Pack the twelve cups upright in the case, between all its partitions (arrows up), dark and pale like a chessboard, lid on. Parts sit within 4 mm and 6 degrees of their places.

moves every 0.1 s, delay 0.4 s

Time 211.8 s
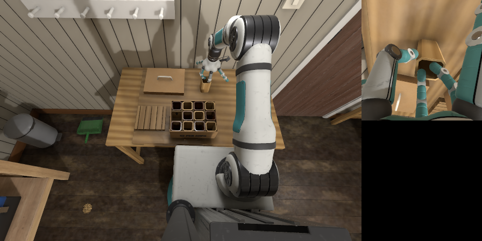C565 R544698417500600500438500422032t500476647i612463630m514519646r486519647l388463629e546570337

Rt500503500i501500499m498498500r502498500
Rt500507500m496495500r504495500
Rt500510500m495492500r506492500
Rt500505500m497496500r503496500
Rt500503500m497496500r504496500
Rt500503499m499498499r502498499
Rt500507496i499500500m497496497r503495496l504501503
Rt500507496i495501504m497496497r503495496l506502505
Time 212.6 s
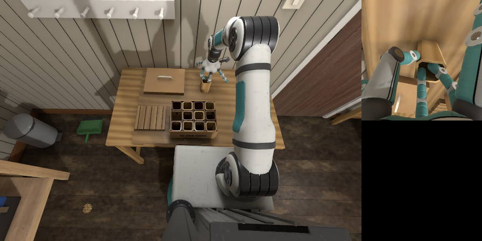C565 R544699417500600500438500422021t500482647i611464631m511515647r489515647l388463629e546571338

R500494499t500508496i494502505m497495497r503495497l506502505
R500484499t500508496i495502504m497495497r503494497l506502505
R500472498t500509495i497501502m497494496r503494496l506502505
R499461496t500509495i498501501m496493496r504493496l506502504
R496455490500501500500t500510494m496492496r504492496l506502504
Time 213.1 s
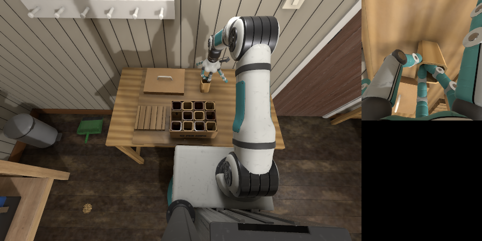C565 R544699417500600500438500422011t500487645i607465634m507511645r493511645l391464632e546571338

R491454483t500512493m495492495r505491495l506502504
R485459475501501501500t500513492i503499498m495491494r505490494l507502504
R480468467501502502500m494491494r505490494l507502504
R477478461501502501500l507502504
R475487458501502501500l505502503
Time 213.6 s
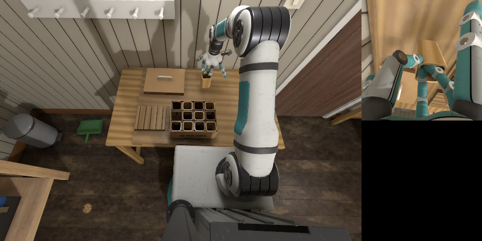C565 R542683415500600501437501422008t500489645i597469642m506510645r494510645l400467639e545560331

R473494457501502502500r505491494
R473498456501502502500l502501501
R473501456501502502500
R473502457500502502500
R474502457500503501500
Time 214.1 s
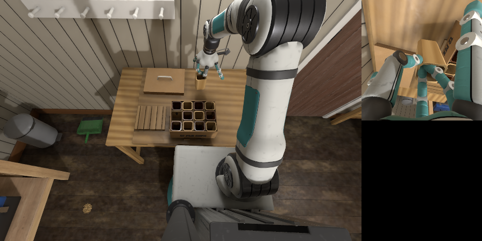C565 R530667397498600504435502424007t500489645i597468642m506510644r495510645l409470644e542544313

R474502456501503501500
R474501457501502502500
R475501459501502502500
R479501466
R486501475500501502500
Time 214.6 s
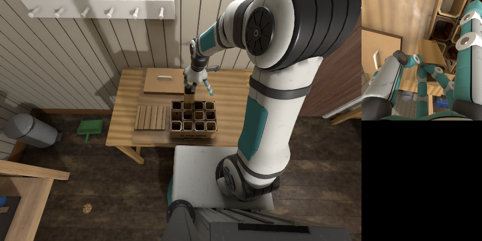C565 R515668373496600506431502427007t500489645i597468642m506510644r495510645l411471645e538535299

R492500485
hold
hold
hold
R500505499499499502500
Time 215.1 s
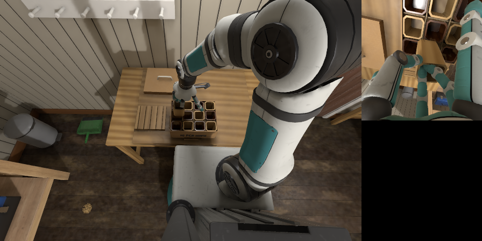C565 R502670354494599508429502430007t500489645i598468642m506510644r495510645l411471645e536531288

R498510498499498503500
R497510499
R496507499
R497506498
R500505497
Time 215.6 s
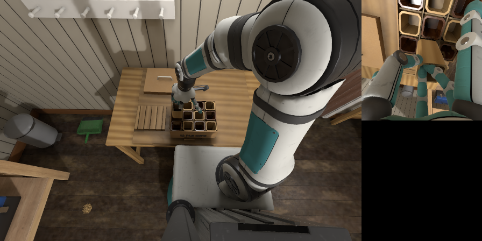C565 R501671352492599508429500429007t500489645i598468642m506510644r495510645l411471645e535531288

R503504496
R503504496
R502504501497499500500
R501505505495499499500
R501507507494500499500
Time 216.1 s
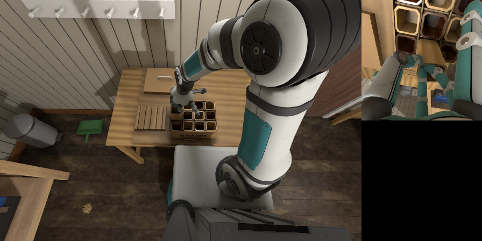C565 R499675352491599507430499429007t500489645i598468642m506510644r495510645l411471645e533533291

R500508506494500499500
R500505503
hold
hold
hold
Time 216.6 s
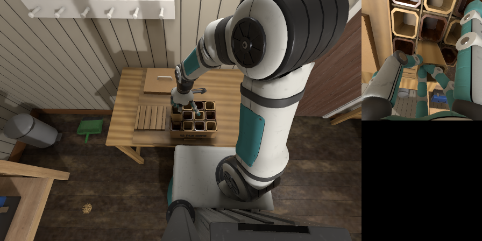C565 R500679353492600501430495428007t500489645i598468642m506510644r495510645l411471645e532535297

hold
Rt500512493i503499498m495492495l493498496
Rl491497495
Ri503499498l491497495
Ri503499498l492497495
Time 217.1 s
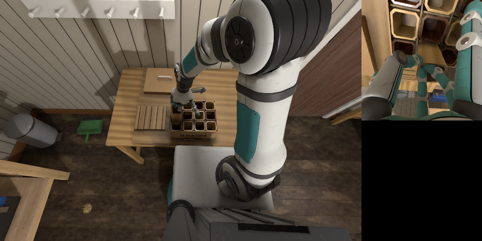C565 R500680354493600498430493428007t500489645i598468642m506510644r495510645l411471645e531537299

Ri503499498l494498495
Ri503499497l495498496
Ri503499497l494498495
Ri503499497l493498494
hold
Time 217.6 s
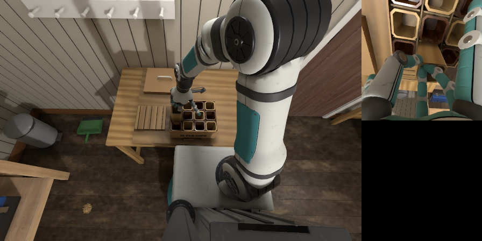C565 R500680354493600498430493428007t500489645i601467639m506510645r495510645l400467639e531537299

hold
R500510500498500500500
R500522501497500500500
R500530501
R501531499
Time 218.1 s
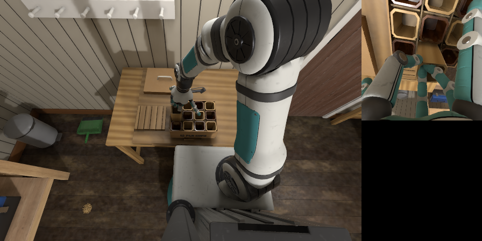C565 R500680354493600498430493428007t500489645i601467639m506510645r495510645l392465632e531537299

R501525498
R501517498
R501508499
R501503499500500500500i503498497l497499498
Ri503497497
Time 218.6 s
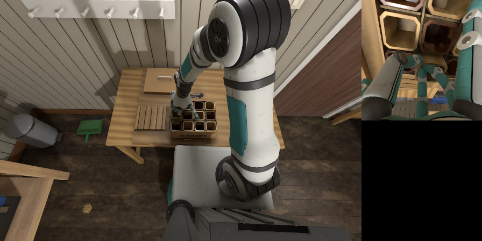C565 R499694354493600495430491429007t500489645i601467639m506510645r495510645l391465631e526543309

Rt500509495i503496497
Ri502496497
Rt500506496i501497499m496494496r504493495
R500503497t500502499i500501500m499498499r501498499
Rt500499500i500502501m501500500r499500500
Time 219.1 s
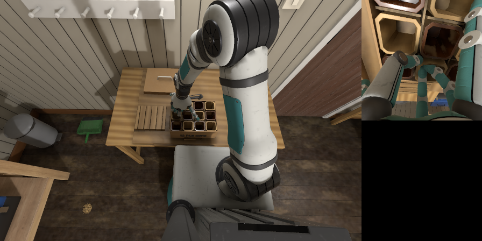C565 R499697355494600494430492429007t500490644i604467637m506510645r495510645l388464629e525546312

R500502497m502500500r498500500
R499503496t500499500m502500500r498500500
R498503496t500499500m502500499r498500499
R498501496t500497501m503502500r497502500
R499496497t500493501i502500499m505505500r494504500
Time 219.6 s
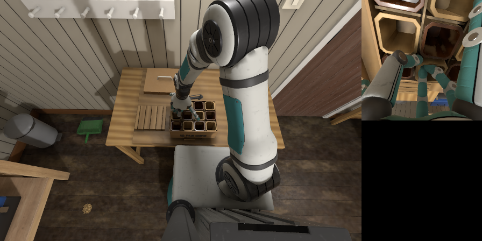C565 R499697354494600495430492429009t500489644i605465636m507511645r494512645l388464629e524546312

R500488497t500491502i501500499m505506501r493505501
R500477499t500492501i508498493m503504501r494505501
R500471504501499501500t500496501r498502501
R494480521501494500500t500500501i506498494r500500501l500500501
R487493538501489499500m500500501r501499501
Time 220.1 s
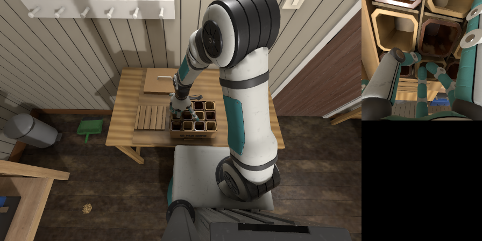C565 R498696353494600495430492429019t500483645i604466637m510515645r490514645l388464629e524545311

R484500547501486499500i502499498l499500500
R484502548502486500500
R484502547502486500500
R484501547502486499500
R484501547503486499500
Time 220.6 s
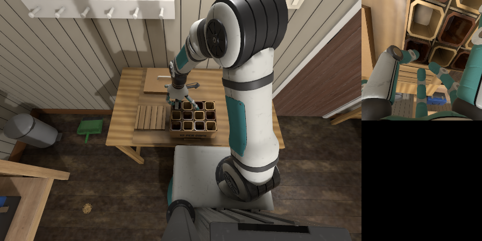C565 R494687365495600495439493421028t500479647i612464630m513518646r487517647l387463629e525544309

R484502546503486500500
R484502546502487500500
R485502547502486499500
R485501547502486499500
R484502546502487499500
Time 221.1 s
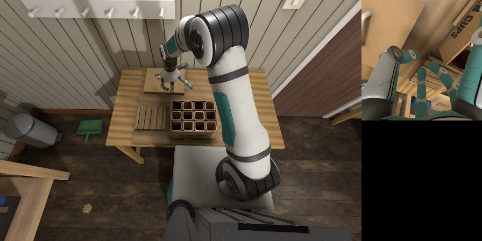C565 R485688392497600497463496407027t500479647i613464629m513517647r487517647l387464629e520557322

R486510541502488500500
R489518533502490500500
R494519519502494500500
R497516507
R499509501
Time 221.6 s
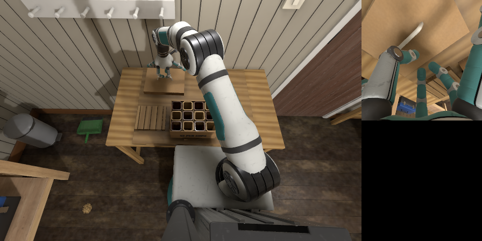C565 R476691418500600499488499401027t500479647i613464629m513517647r487517647l387464629e515579335

hold
hold
hold
hold
hold
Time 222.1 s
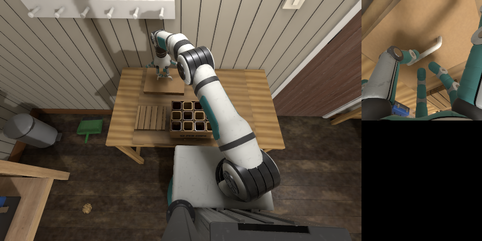C565 R473699426500600500496500400027t500479647i613464629m513517647r487517647l387464629e512596340

hold
R501498498
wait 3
R501505499
R502511499499500500500
R502512499
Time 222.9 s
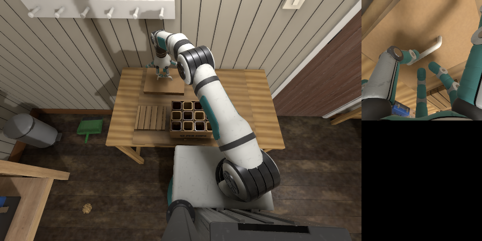C565 R473699425500600500496500400027t500479647i613464629m513517647r487517647l387464629e512595340

R501510499
R501509498
R501508498
R501504499
hold
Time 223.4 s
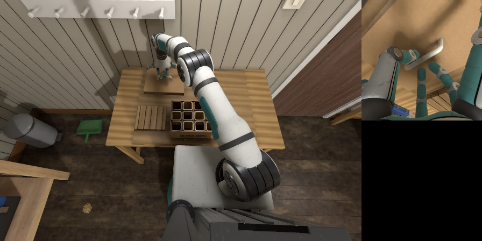C565 R473704425500600499496499400027t500479647i613464629m513517647r487517647l387464629e512599341

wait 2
Rt500504500m498497500r503497500
Rt500506500m497496500r504496500
Rt500506500m497495500r504496500
Rt500506500m497495500r504495500
Rt500506500m497495500r503495500
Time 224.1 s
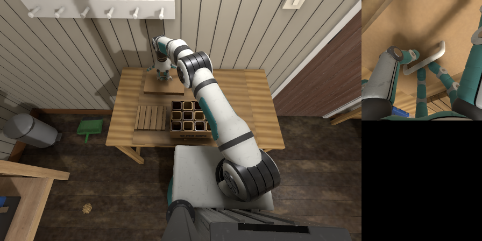C565 R473707425500600499496499400027t500479647i613464629m513517647r487517647l387464629e512602341

Rt500506499m496495499r504495499
Rt500501499m496495499
Rt500505497i499500501m497496497r503496497l500499500
Rt500511493i495501504m495493494r505492494l503500502
Rt500517490i494502505m493490492r508489492l506502505
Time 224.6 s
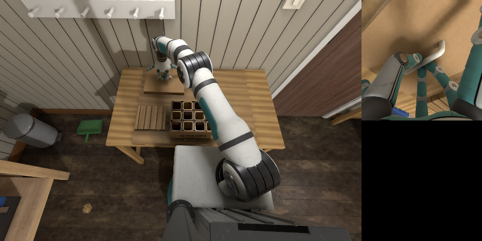C565 R473707425500600499496499400011t500488648i613464629m509511647r492511648l387464629e512602341

R501495498i494502505m493489492r508488492l506502505
R501487498i494502505l506502505
R501478498i494502505r507488492l506502505
R501471498i494502504l506502505
R501466497i494502504l506502504
R501462497i494502504l506502504
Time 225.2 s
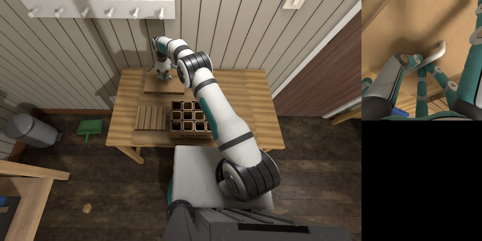C565 R473707425500600499496499400007t500489646i608465633m507510646r494510646l392465634e512601341

R503459493i493502504r506488492
R506458488i493502504l504502502
R512464479i493502504l504501502
R520477468
R524488460500499500500i496501502l504501502
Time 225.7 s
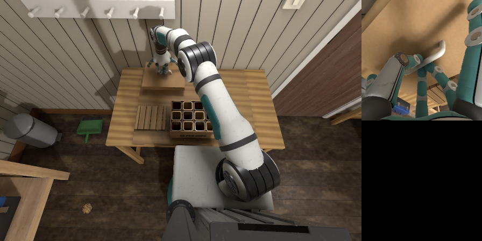C565 R473691425500600500496500400007t500489646i599468640m507509646r494509646l401468640e513590339

R526494456
R527497454
R528498454m494489493l503501501
R528499454
R528500454499499500500
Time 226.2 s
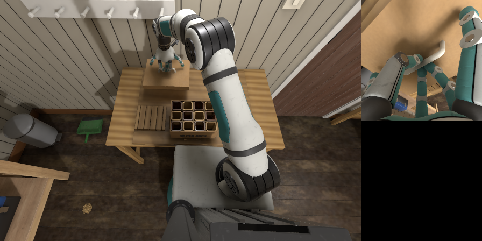C565 R481676411500600500497500400007t500489646i590470645m507509646r494509646l406469643e518565328

R527500454
R527500454
R527500454500499499500
R527499454
R527499455
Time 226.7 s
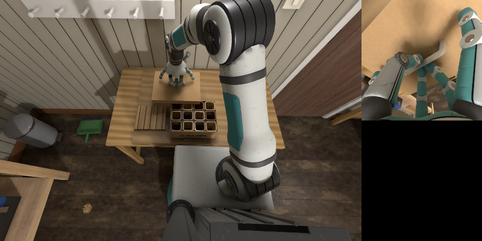C565 R496675386500600500497500400007t500489646i589471645m507509646r494509646l411471645e526547314

R526500457
R523500462
R517500472
R511499482
R505499492499499500500r505488493
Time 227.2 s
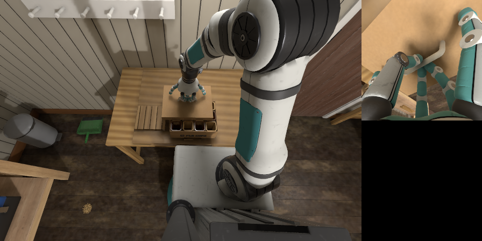C565 R510676361500600501499501400007t500489646i589471645m507509646r494509646l411471645e534536299

R501499498
hold
hold
hold
R501506499501500501500
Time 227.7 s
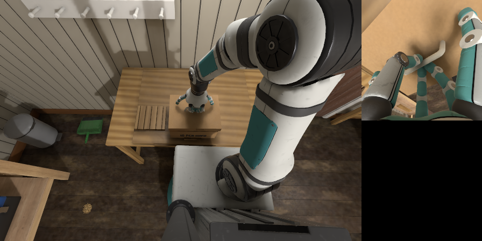C565 R518676349500600500499500400007t500489646i589471645m507509646r494509646l411471645e538532291

R502512499
R502512499501500501500
R501510499t500516490m495489493
R501509498
R501509499
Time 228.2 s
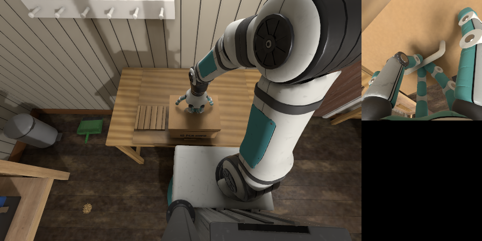C565 R518678348499600500499500400007t500489646i589471645m507509646r494509646l411471645e538532292

R501510499
R501511499
R501510499
R501507500
R501503499
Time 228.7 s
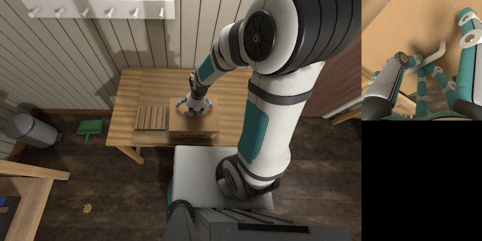C565 R518684348499600501499501400007t500489646i589471645m507509646r494509646l411471645e536535297

hold
hold
hold
Rt500508495m498494497r502494496
Rt500499500m500499500r500499500
Rm500501500r500501500
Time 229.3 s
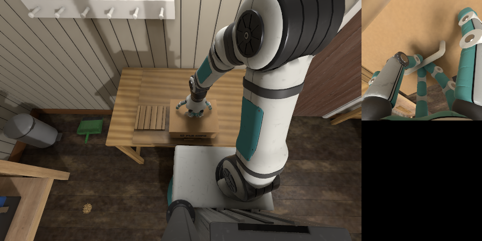C565 R518688348499600501499501400007t500489646i589471645m507509646r494509646l411471645e535537301

Rm501501500r500501500
Rt500500499r499501500
Rm501501500
Rt500495500i502500499m503504500r497504500l498500499
Rt500490500i512496493m505507500r495507500l488496494
Rt500489500i513496492m506508500r494508500l484495491
Rt500493500i513496492m504506500l485495490
Ri512496492l490497492
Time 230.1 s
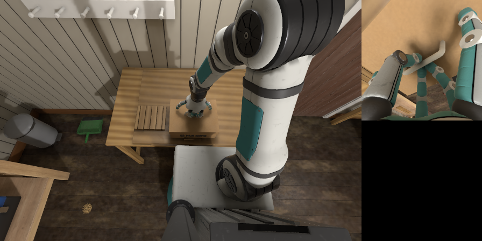C565 R518689348499600501499501400011t500487646i589471645m508511646r492511647l411471645e535537301

Ri509497493l491497493
Ri507498494
R501498499i505499496l496499496
R501495499i503499497
R501490499
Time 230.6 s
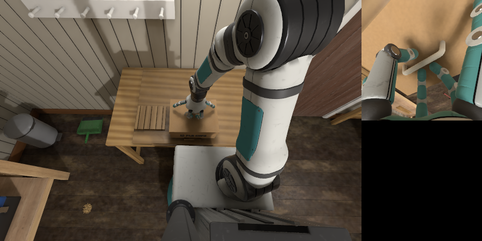C565 R518689348499600501499501400032t500476646i607465634m514519646r486519647l393465634e535537301

R501483499
R501477499
R501469498
R501460499499500499500
R501456499
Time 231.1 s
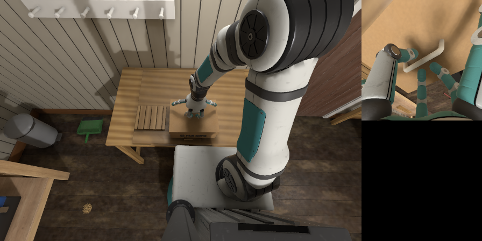C565 R518686348499600501499501400033t500476646i612464630m514519646r486519647l388464629e535536299

R500458499
R500466499
R501475500
R501485500
R501494500
